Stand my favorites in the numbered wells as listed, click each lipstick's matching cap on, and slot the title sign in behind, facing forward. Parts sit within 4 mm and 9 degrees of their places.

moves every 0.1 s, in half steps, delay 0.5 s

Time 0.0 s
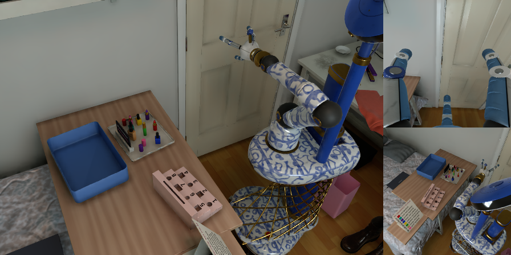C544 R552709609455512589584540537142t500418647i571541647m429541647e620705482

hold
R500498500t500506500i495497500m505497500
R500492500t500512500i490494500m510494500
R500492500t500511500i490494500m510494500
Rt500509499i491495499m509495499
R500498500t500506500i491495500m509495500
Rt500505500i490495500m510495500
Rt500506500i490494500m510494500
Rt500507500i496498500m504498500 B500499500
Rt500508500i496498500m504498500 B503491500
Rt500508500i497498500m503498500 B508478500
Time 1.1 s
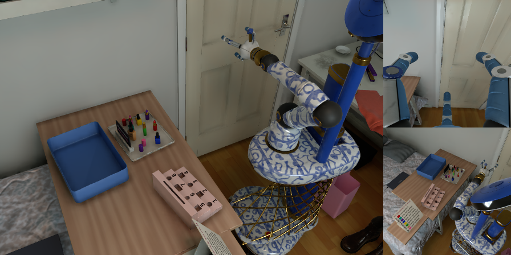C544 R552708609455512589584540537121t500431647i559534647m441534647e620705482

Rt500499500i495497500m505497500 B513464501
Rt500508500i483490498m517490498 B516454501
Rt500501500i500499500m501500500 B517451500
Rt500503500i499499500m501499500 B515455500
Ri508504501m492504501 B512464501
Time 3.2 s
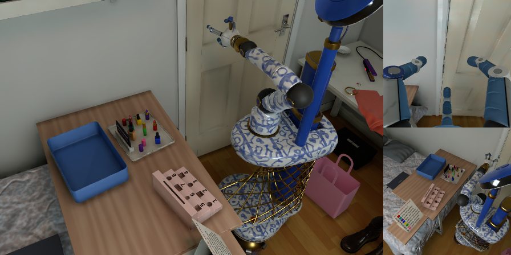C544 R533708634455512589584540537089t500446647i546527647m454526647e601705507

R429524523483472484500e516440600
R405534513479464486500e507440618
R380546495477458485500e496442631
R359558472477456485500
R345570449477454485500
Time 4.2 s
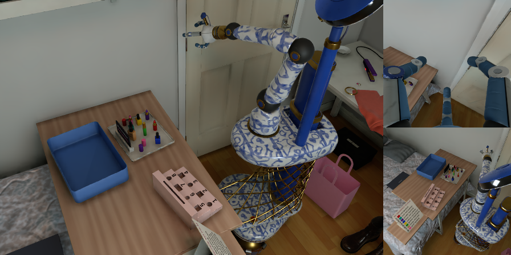C544 R499720638430544556571533562090t500447647i546527647m454526647e604680550

R411596372493464481500e397526510
R434588386494468485500e412528500
R452572403496474488500e429526494
R467554427497482490500
R480534449499488494500
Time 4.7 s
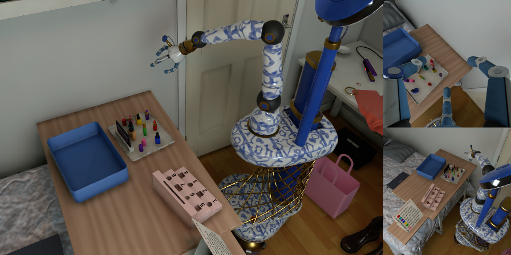C544 R460746612426565516548535580090t500447647i546527647m454526647e579678575

R492516475
R499504494500498500500
hold
hold
R507506505501498497500t500502500i498498500m502499500
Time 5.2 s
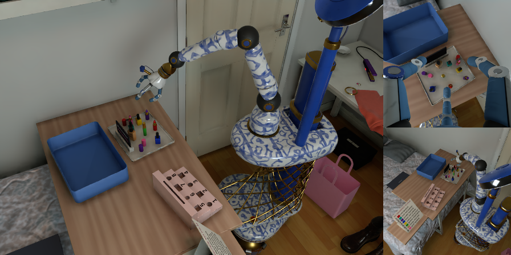C544 R444769583435576495531532590090t500447647i546527647m454526647e557685575

R517516511501496493500t500508500i493496500m507496500
R531530520502496486500t500512500i490494500m510495500
R543544527503494480500t500512500i490494500m510494500
R552560531503492476500t500512500i490494500m511494500
R554570535504492473500t500512500i489494500m511494500
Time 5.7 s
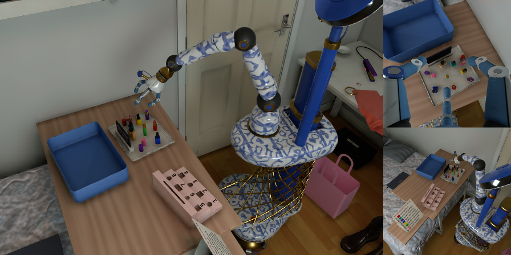C544 R443771580436577493528532590089t500447647i546527647m454526647e555686574

R547580530503492476500t500512500i489494500m511494500
R537586524502494481500t500504499i495497499m506497498
R524584517501496488500t500513496i485491495m516491494
R513576507501498493500t500503500i497498500m502498500
R505558502t500507498i492495497m508495497
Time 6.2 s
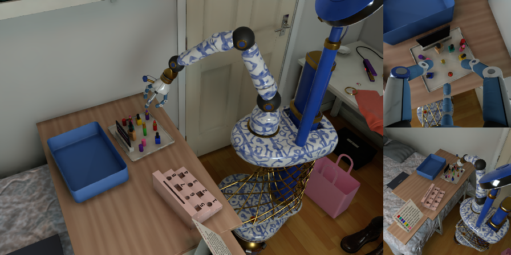C544 R454783586450586492528525593060t500462647i533519647m467519647e554686577

R503536501t500497502i504502502m495503503
R501514502t500497501
Rm495503502
hold
hold
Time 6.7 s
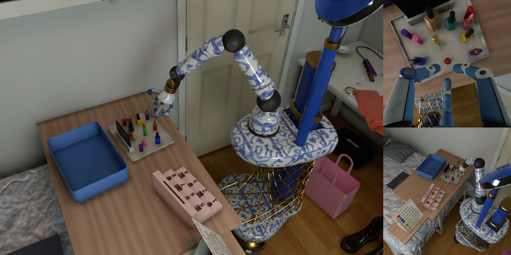C544 R461805591462592491527520594030t500476645i520511645m480511645e545692581

R500500500
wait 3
R497508499
R493518499
R488528499
R487536497t500502500i499500500m502499500
R485538497t500503499i496498499m504497499
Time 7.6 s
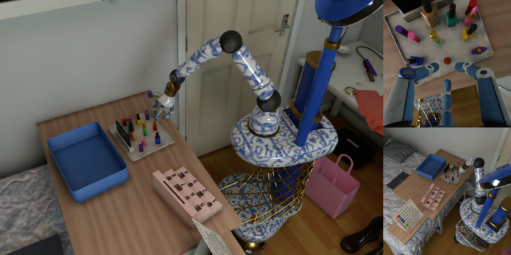C544 R461808591462592491527520594037t500473646i523513646m477514646e543694583

R485536497t500502500i499499500m501499500
R487530497t500501500i498499500m502499500
R492522497t500505499i494497498m506497498
R495510498t500500501i499500500m501500500
Rt500504499i495497498m506497498
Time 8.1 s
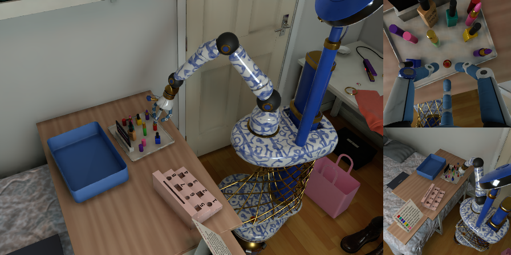C544 R459814591462592491527520594037t500473646i523513646m477513646e539697584

R500500500t500499500i502501501m498501501
Rt500502500i500500501m500500501
Rt500503501i499499502m501499502
hold
Rt500504500i496498500m504498500
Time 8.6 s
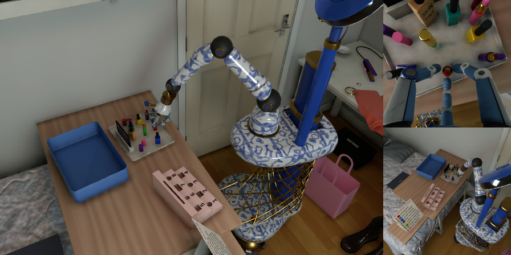C544 R456821590462592491527520594026t500478646i518511645m482511645e534702585

Rt500505500i495497500m505497500
Rt500502499i497498498m503498498
Rt500506497i493496496m508495496
Rt500509495i488493493m513493493
Rt500511495i486492493m514492493
Rm513493493
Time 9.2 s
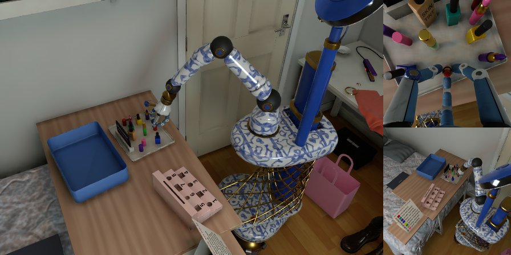C544 R456821590462592491527520594021t500481647i516509647m484509647e534702585

hold
hold
Ri487492492
hold
hold
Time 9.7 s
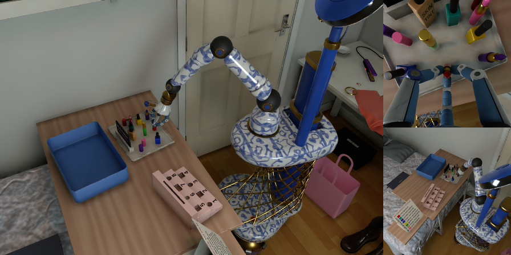C544 R456821590462592491527520594013t500485645i513507645m488507646e534702585

R500486500
R502468499
R503444494
R508422485500498500500
R520418465502494499500
R532426445502492499500
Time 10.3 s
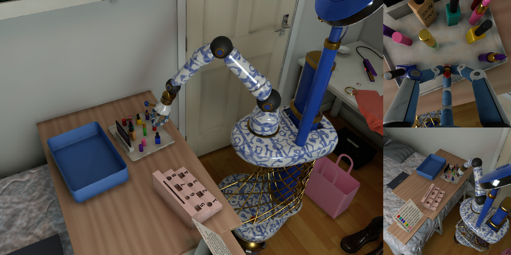C544 R456821590462592491527520594013t500485645i513507646m488507646e534702585

R542450424501492497500
R549476412501490497500
R551492406501488497500
R552500405501488497500
R552504405501488497500
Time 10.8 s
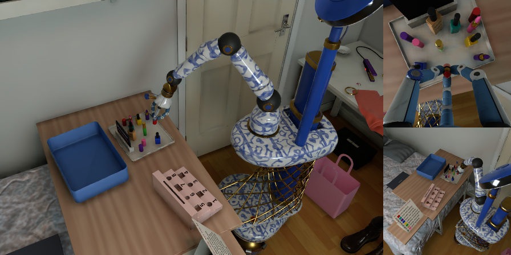C544 R458805586462592491525520595013t500485645i513507646m488507646e542694579

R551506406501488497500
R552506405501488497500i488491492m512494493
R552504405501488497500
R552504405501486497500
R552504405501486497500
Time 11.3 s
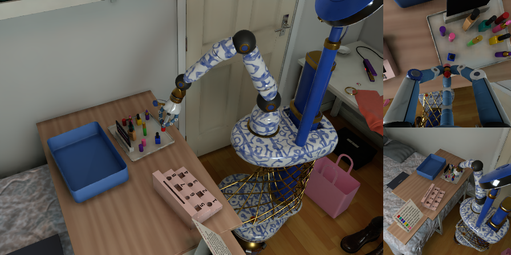C544 R472798563464593489516518597013t500485645i513507646m488507646e555686568

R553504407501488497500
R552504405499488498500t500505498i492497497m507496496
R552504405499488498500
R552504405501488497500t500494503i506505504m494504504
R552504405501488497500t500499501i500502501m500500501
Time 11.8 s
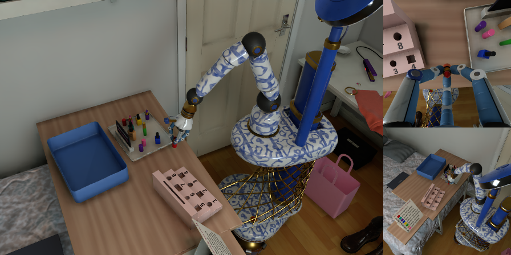C544 R486800538467593486505516599013t500485646i513507645m488507645e563683559

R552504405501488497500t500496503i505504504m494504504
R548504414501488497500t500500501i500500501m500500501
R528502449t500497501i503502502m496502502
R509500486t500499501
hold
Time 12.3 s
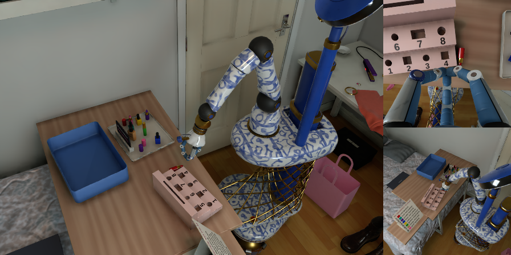C544 R501801512470594484494515599000t500490644i507503643m494503643e568683550

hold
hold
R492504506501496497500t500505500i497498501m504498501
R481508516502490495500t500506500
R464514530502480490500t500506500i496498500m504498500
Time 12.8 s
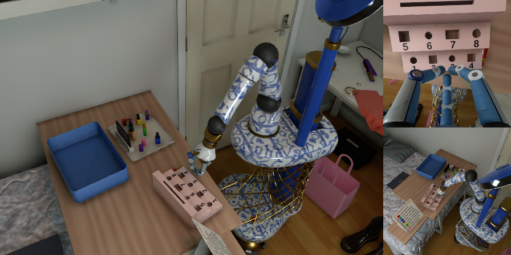C544 R510802496473595482487514598009t500487646i511506646m489506646e572684543

R449518540503472487500t500506499i495497499m506497499
R439522547503468485500t500504500i495497500
R438524550504464482500t500503498i496498498m504497498
R438524550504464482500t500505498i494497497m506496497
R438524550504464482500t500506497i494496496
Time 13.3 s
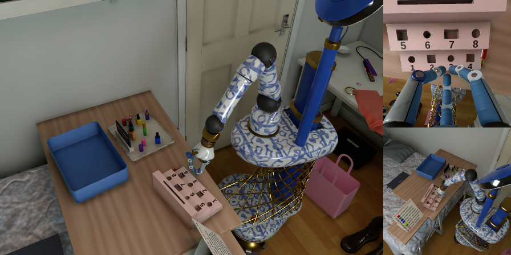C544 R508803497475595482484514598005t500490647i510506647m490505647e569685544

R440524549505466484500m506496497
R444524545503470485500
R458516533503478489500
R474510520502486495500
R489504510501492497500
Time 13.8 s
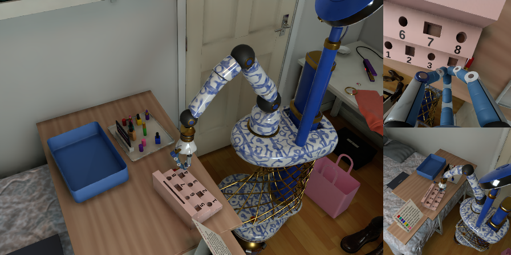C544 R493809509495598481458515589000t500493647i507504647m493504647e549692549

hold
Rt500505498i495497497m506497497
hold
hold
hold
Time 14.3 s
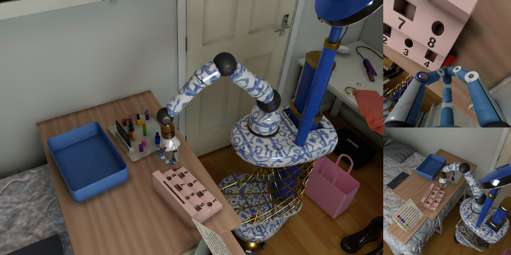C544 R481814519511598485440519577000t500494647i507504647m494504647e534702553

hold
R498512496t500504497m505497497
R498526492
R497536490
R497540490
R497536495
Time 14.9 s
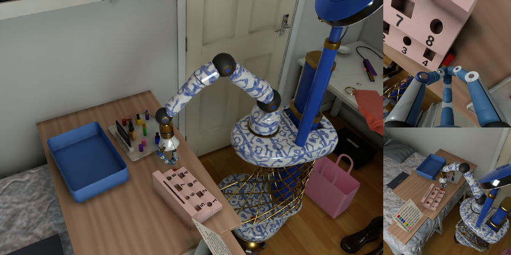C544 R481814520512598485439519577000t500494647i507505647m494505647e533703553

R499524498
R505514504
R511510508
R516510510i495498498
R520510512
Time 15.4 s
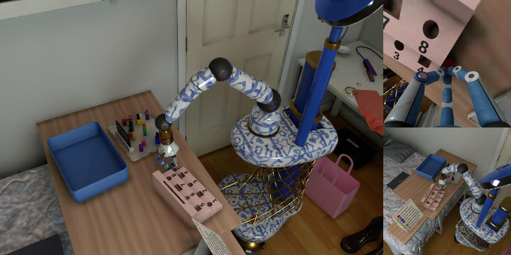C544 R480822518513598485439519577000t500493647i507504647m494504647e530707551

R521508514t500504498
R523508515
R523508515t500509496i490496495m510495494
R521508514t500513493i485493491m515491490
R517506511t500514493i485492491m516491489
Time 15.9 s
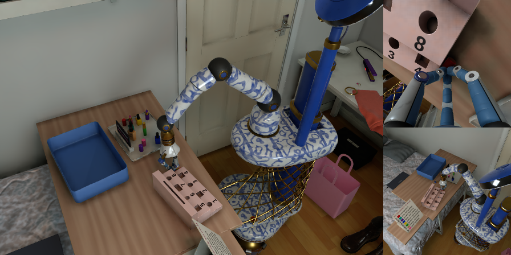C544 R482824519511598485439519577000t500493647i507503646m494504647e530707551

R515502512t500513493
Rt500511494i487492492m514492491
Rm514491491
R500500500t500513494i485491491m515490490
Rt500513493i484491490m516490489
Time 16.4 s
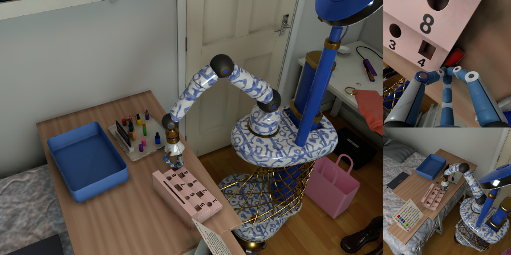C544 R487825523512598485439519577000t500494647i506504646m494504647e532705553

hold
hold
R496488502t500511494i487492491m513491491
R492480502500498500500t500500497i497498496m503497496
R485484497500492500500t500486499i510505499m490505499
R476492492500486500500t500483500i514508500m486508500
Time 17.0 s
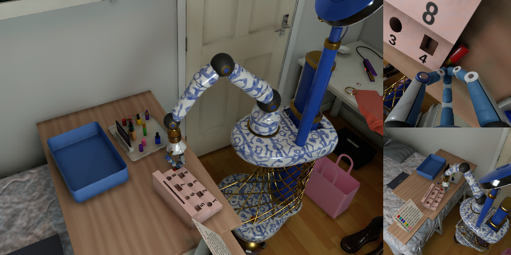C544 R489825524512598485439519577000t500495647i506504647m494504647e532704554

R471498488500484500500
R471500488500484500500
R470502486500482500500i503502501
R473502487500482500500m499500500
R476504488500484500500
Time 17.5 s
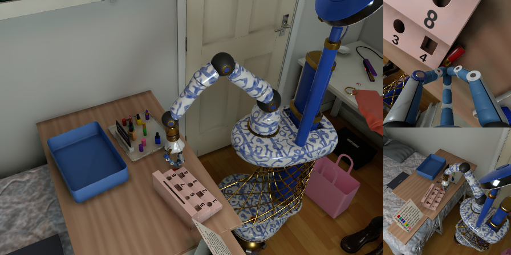C544 R486822524513598486436519574006t500488646i509505645m491506645e533703554

R478506489500486500500t500501500
R486512491
R495514496499496503500
R499512503
R497508508500500500500
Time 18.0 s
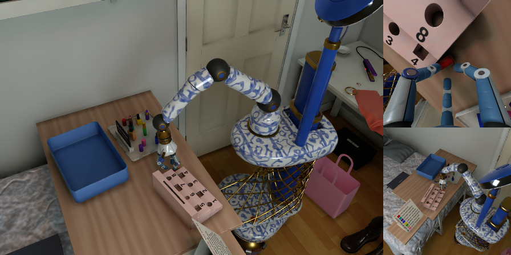C544 R479823521515598488425519563030t500477647i520512647m480512647e528709552

R494504514
R492504520
R491504522
R490504521
R491508518
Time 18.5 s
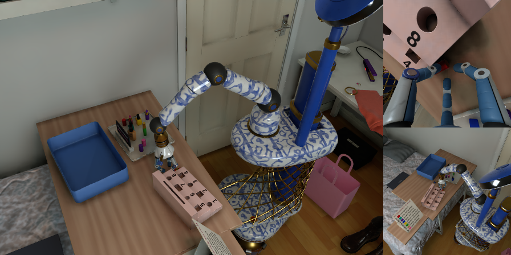C544 R476825520515598489421519558030t500477647i520512647m480512647e525713551

R492508520t500501500
R491508518
R494510514
R497508506
Rt500497501
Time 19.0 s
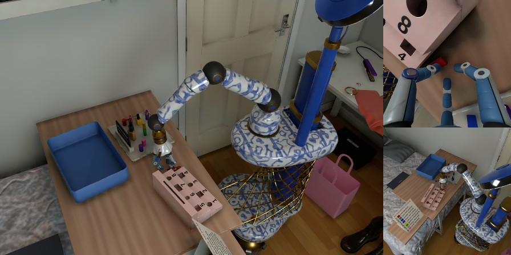C544 R474825524516598488421520558029t500478646i520512647m480512647e524713554

R500494500
R501486502t500499500
R501484502
R500486500
R500490500
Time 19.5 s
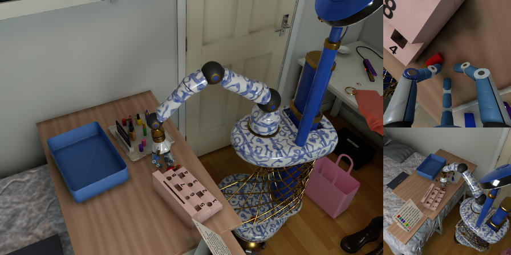C544 R472827528516598489421519558029t500479646i520512647m480512647e523714555

hold
hold
hold
hold
R502500490499494498500
